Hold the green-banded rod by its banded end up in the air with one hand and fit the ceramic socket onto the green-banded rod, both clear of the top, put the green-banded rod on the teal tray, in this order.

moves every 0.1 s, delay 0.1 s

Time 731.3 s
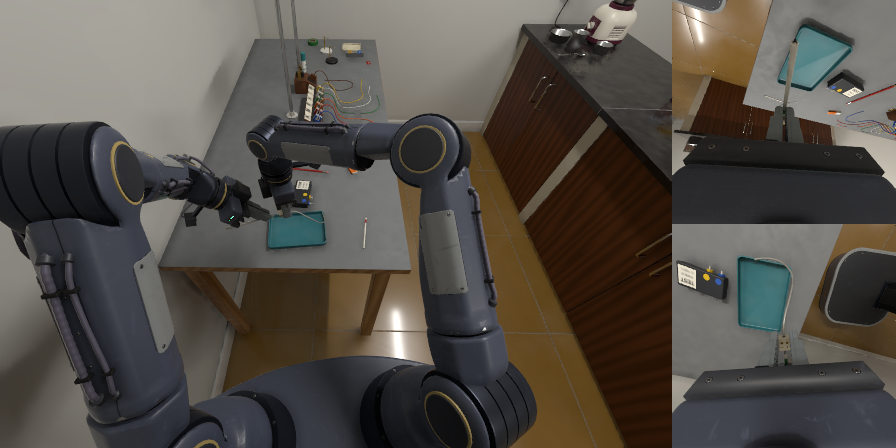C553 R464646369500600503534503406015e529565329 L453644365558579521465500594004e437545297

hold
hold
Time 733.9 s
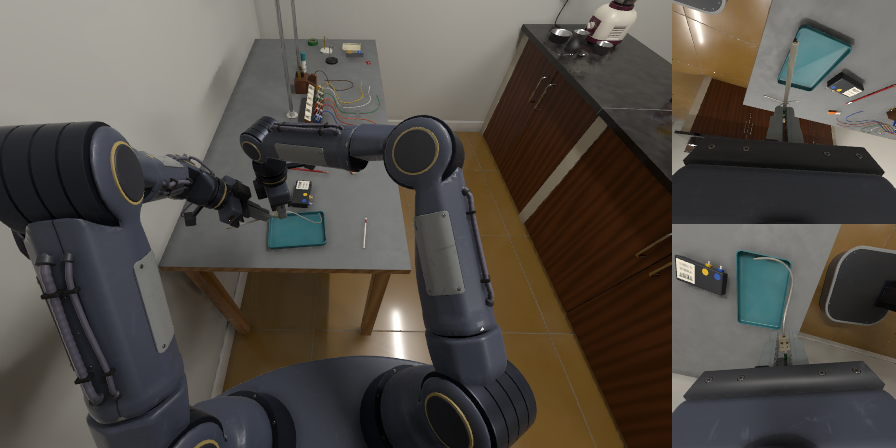C553 R461646369500600503535503406015e527566329 L453644365558579521466500594004e436545297

hold
R502499499500500500523
hold
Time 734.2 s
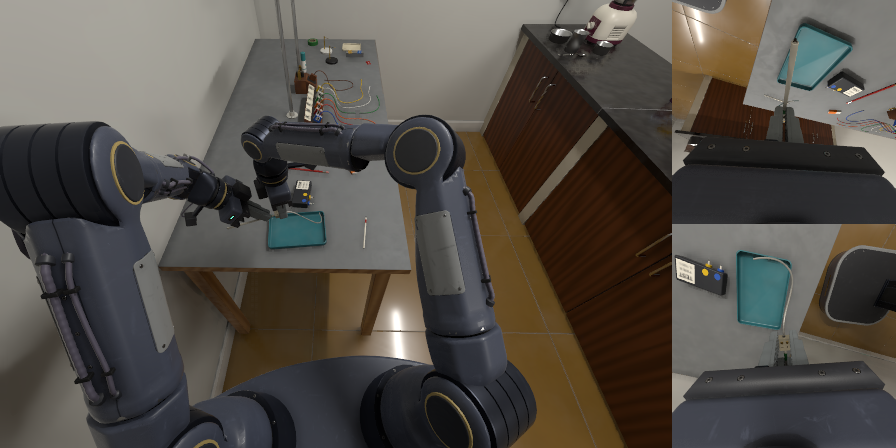C553 R462646369500600503535503406015e527566329 L453644365558579521466500594004e436545297

hold
hold
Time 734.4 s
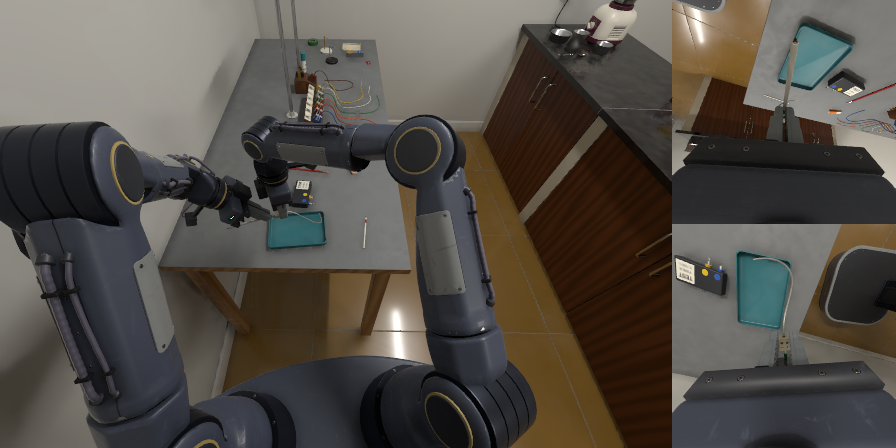C553 R462646369499600503535503406015e527566329 L453644365558578521466500594004e436545298

hold
hold
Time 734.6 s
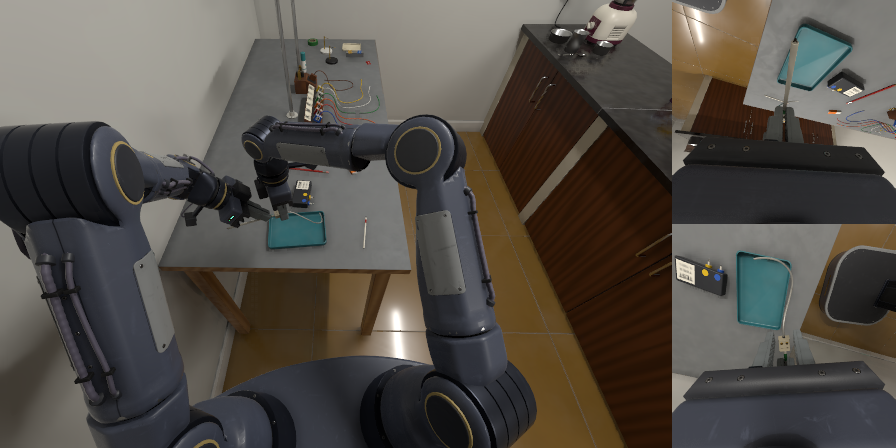C553 R462646369500600503535503406033e527566329 L453645365558579521466500594004e436545298

R500500499
hold
hold
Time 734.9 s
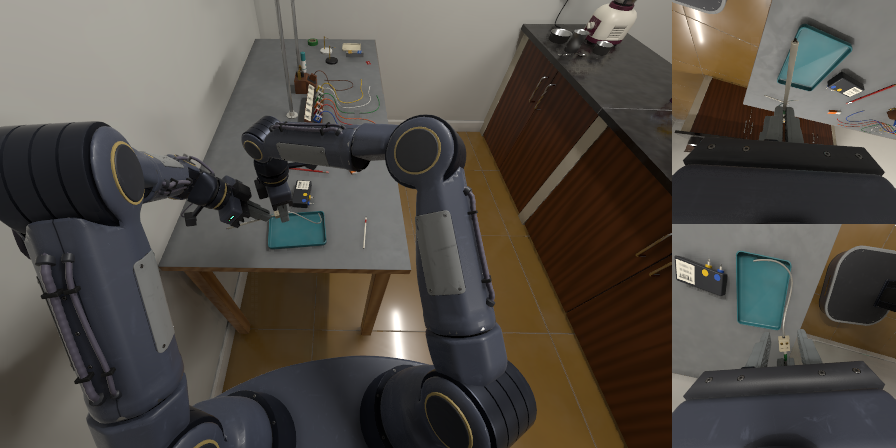C553 R462646369500600503535503406038e527566329 L453645365558579521466500594004e436545298

hold
R507491501e508499501
R514482504 L502500500
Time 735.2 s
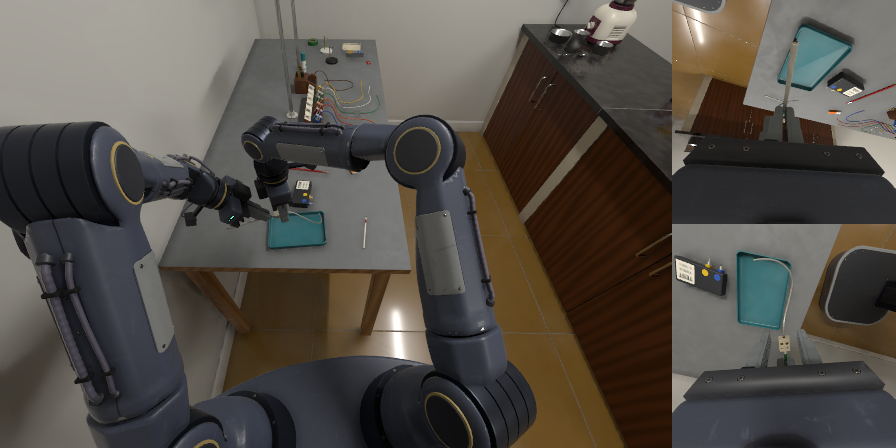C553 R462646369500600503535503406038e527566329 L453645365558579521466500594004e436545298

R524475508 L508502506500502500500
R531473510 L514504514499505500500
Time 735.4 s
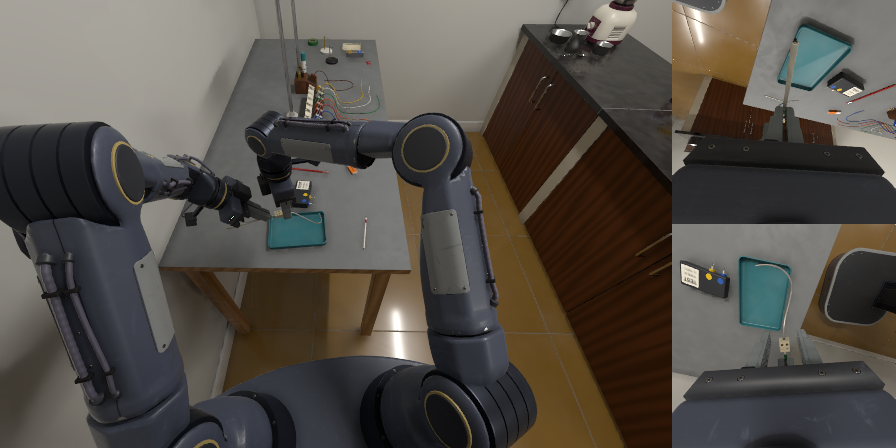C553 R465642370500600503535503406038e530565329 L453645366558579521466500594004e437546298

R535476512 L521510522499508500500
R532482511 L525516526499510499500
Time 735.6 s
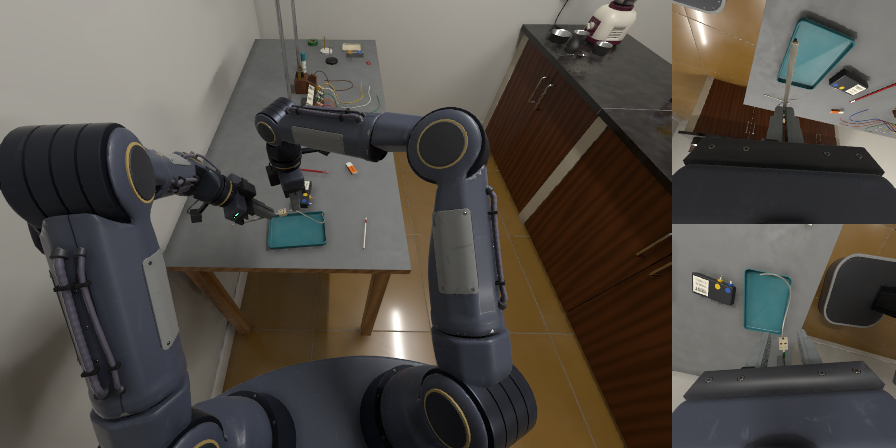C553 R471636372500600503535503406038e535562328 L456646369559579518469501595004e438548301

R526488509 L527525528499511499500
R517493505 L525532526499511499500
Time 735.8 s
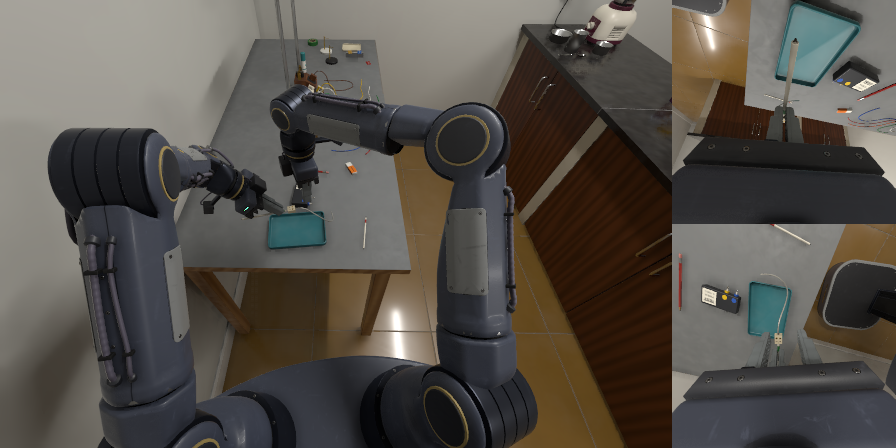C553 R478632375499600503535503406038e540560326 L461649375560579513477502597004e441554308

R508497502500500500500 L521539522500509499500
L516545517500506499500
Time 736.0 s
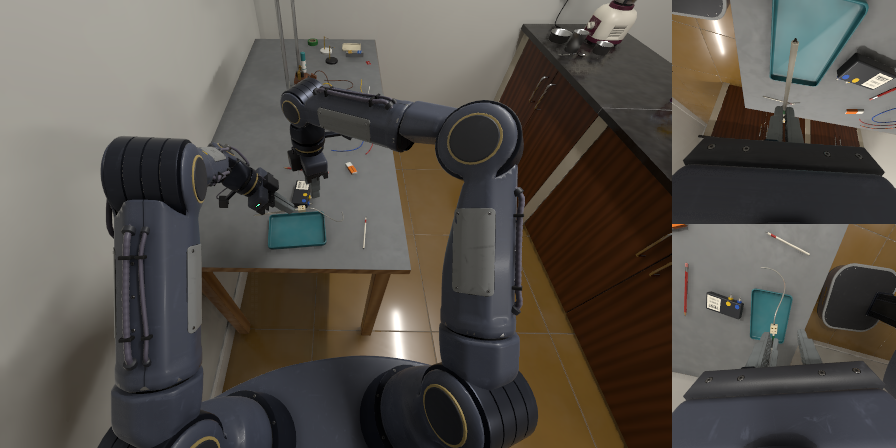C553 R482631376499600503535503406038e542559325 L467656380562578506486503599004e443563315

L510542510500503499500
L506536505
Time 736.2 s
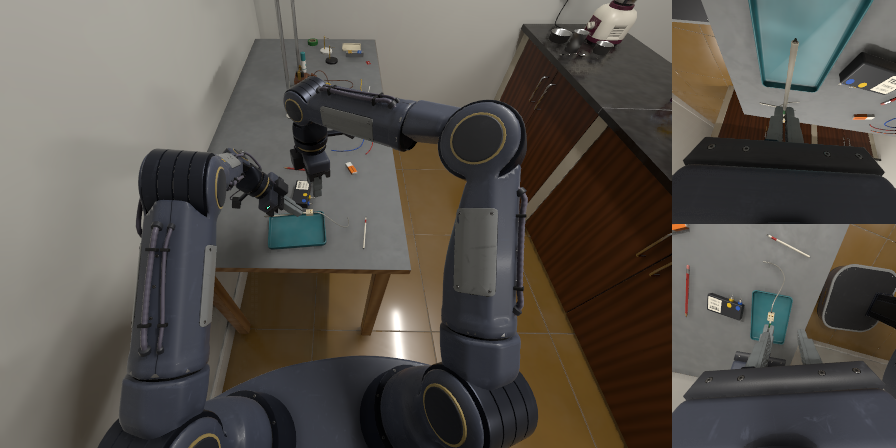C553 R483631376499600503535503406038e543559325 L471666385562578503491504600004e445573321

L502527502
L501517500
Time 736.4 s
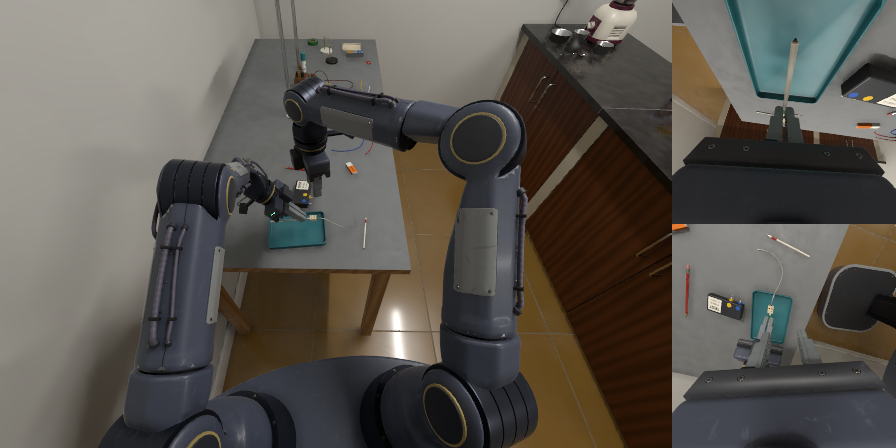C553 R483631376499600503535503406038e543559325 L472675386563578502492504600004e445580324

L500508499
hold
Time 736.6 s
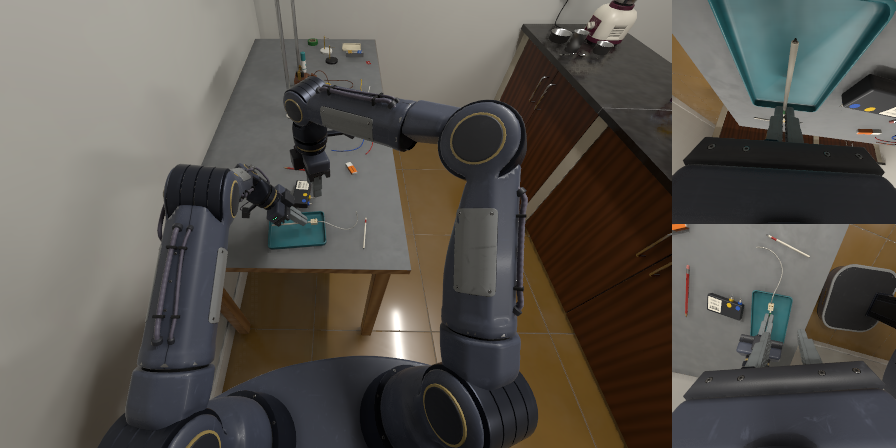C553 R483631376499600503535503406038e543559325 L473679386563578502492504600004e445583325

hold
L500499499
R501499499
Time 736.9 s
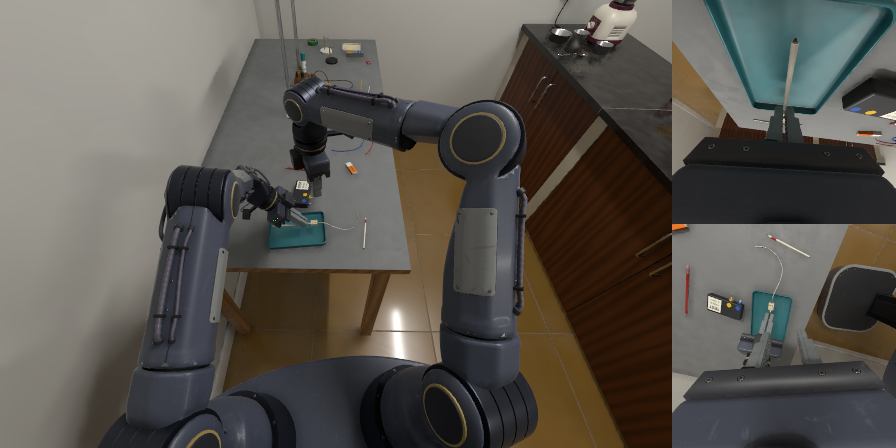C553 R483631376499600503535503406038e543559325 L472680386563578502492504600004e445583326

L500504499
L500512500
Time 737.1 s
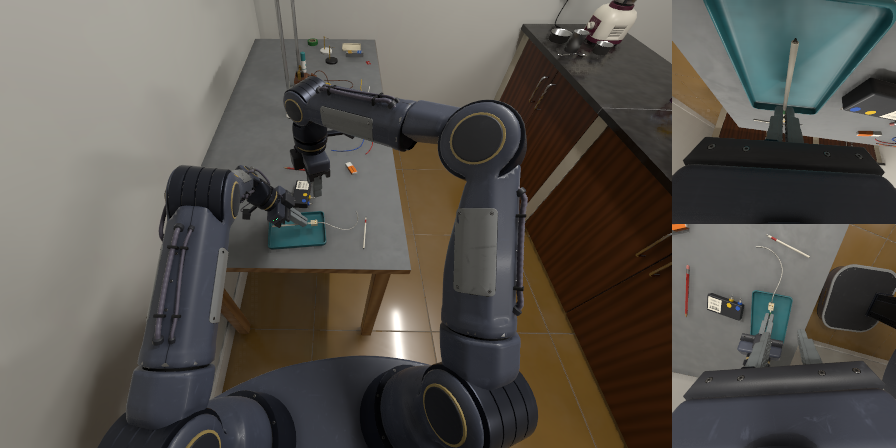C553 R483631376499600503535503406038e543559325 L472680386563578502492504600004e445583326

L500516500
L500514499
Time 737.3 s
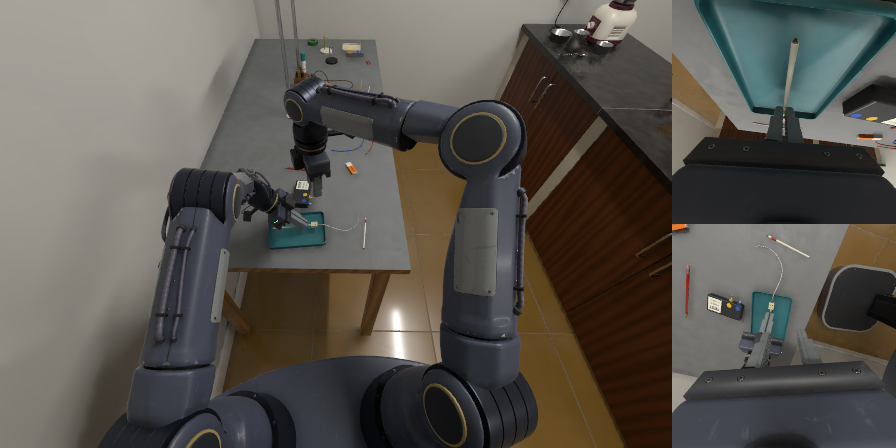C553 R483631376499600503535503406038e543559325 L472683387563578502492504600004e445585326

L499509499501499501500
L499505499
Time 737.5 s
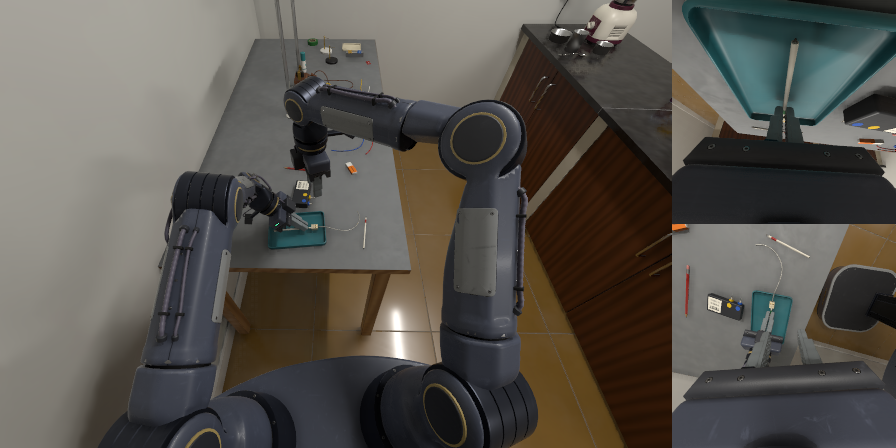C553 R483631376499600503535503406038e543559325 L472686386563578502492504600004e445588327

L500502499500500500500
L500501499
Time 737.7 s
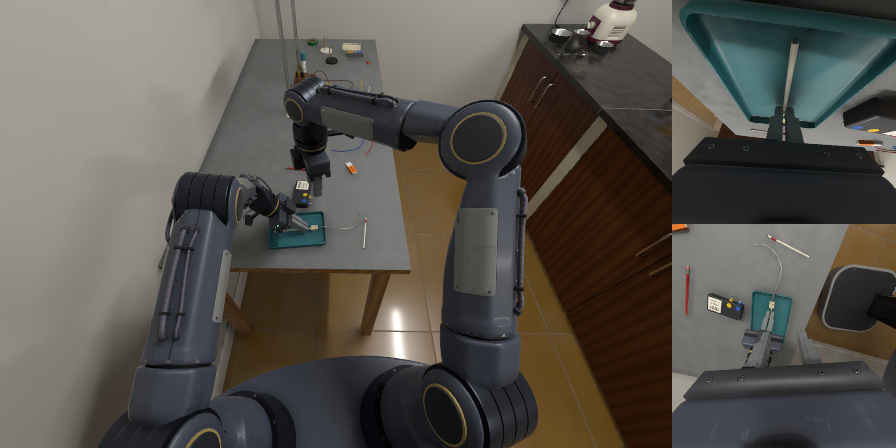C553 R483631376499600503535503406038e543559325 L472687387562578503491503600004e445588327

hold
hold
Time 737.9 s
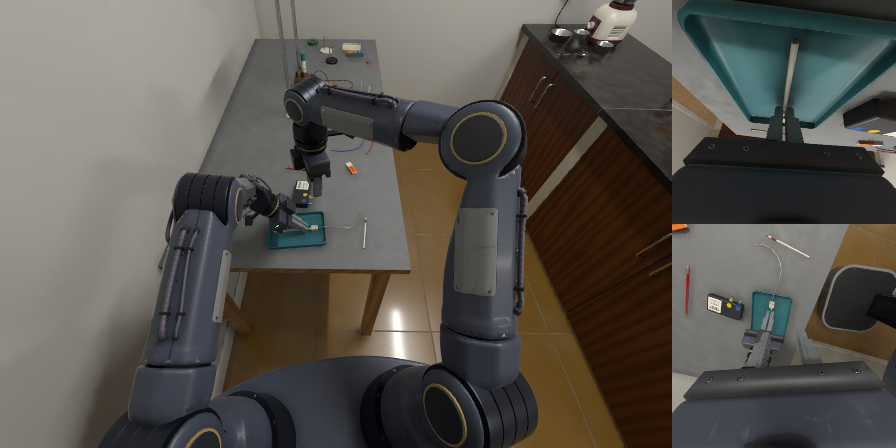C553 R483631376499600503535503406038e543559325 L472687387563578503491503600004e445589327

L500500499500500501522
hold
hold
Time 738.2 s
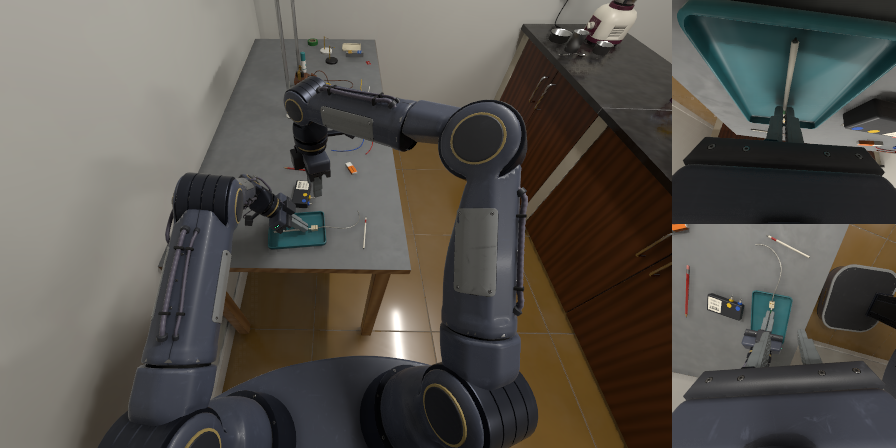C553 R483631376499600503535503406038e543559325 L472687387563578503491503600004e445589327

hold
hold
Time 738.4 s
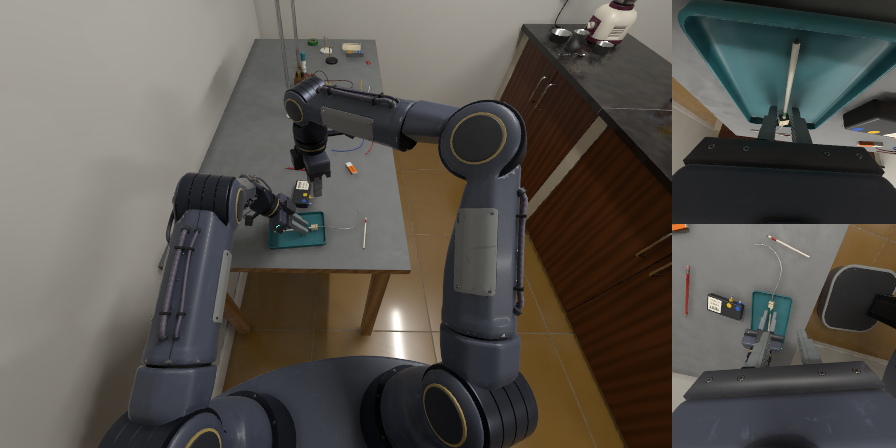C553 R483631376499600503535503406038e543559325 L472687387562578503491503600026e445589327

hold
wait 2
L500490499
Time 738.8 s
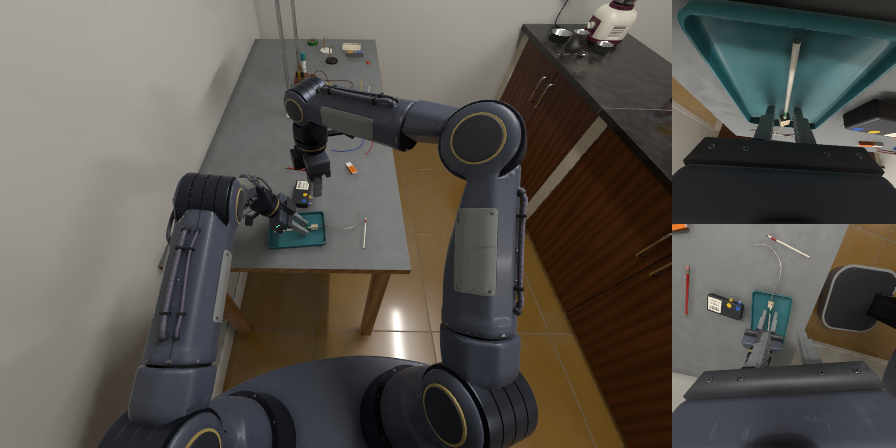C553 R483631376499600503535503406038e543559325 L472687387562578503491503600026e445589327

L499480499
L496469499
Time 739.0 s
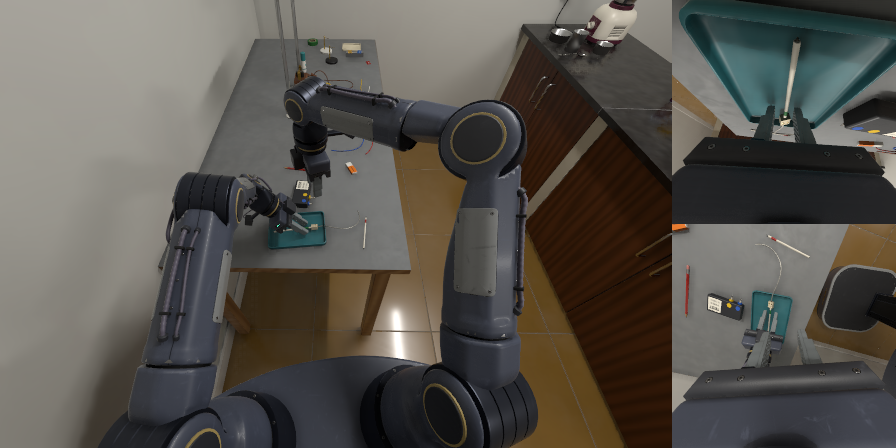C553 R483631376499600503535503406038e543559325 L472686386562578503491503600026e445588327

L494462498
L491458498
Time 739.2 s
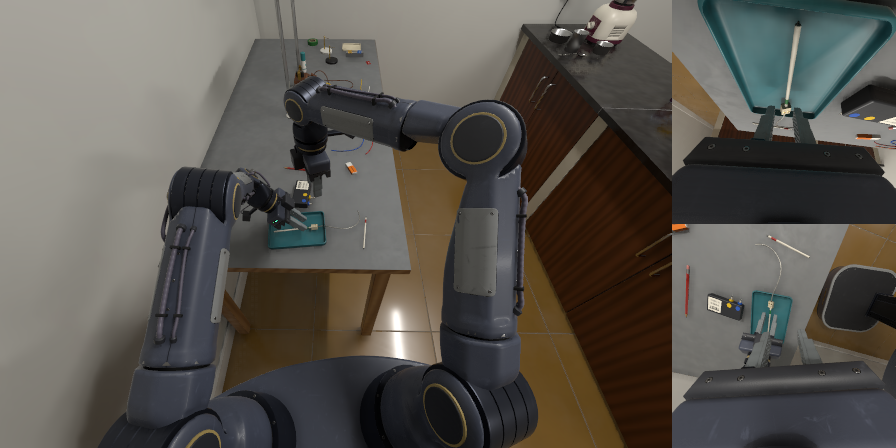C553 R483631376499600503535503406038e543559325 L471680386562578503491503600026e445583325

L489460498e492479491
L490465499
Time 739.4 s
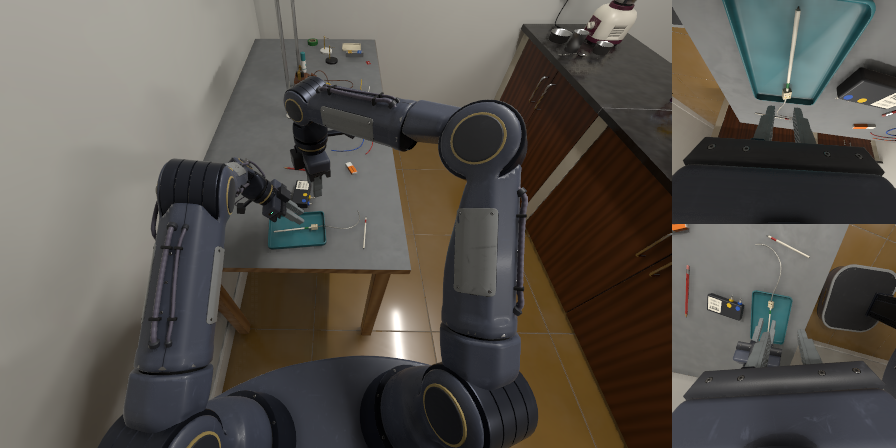C553 R483631376499600503535503406038e543559325 L470671386562578503491503600026e445577323

L492475499
L496486499
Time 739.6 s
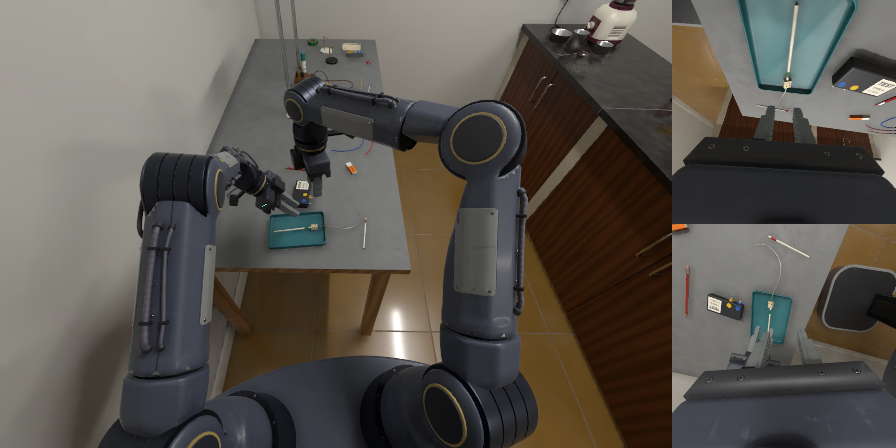C553 R483631376499600503535503406038e543559325 L467663386562578503491503600026e443572321

L498495499
hold
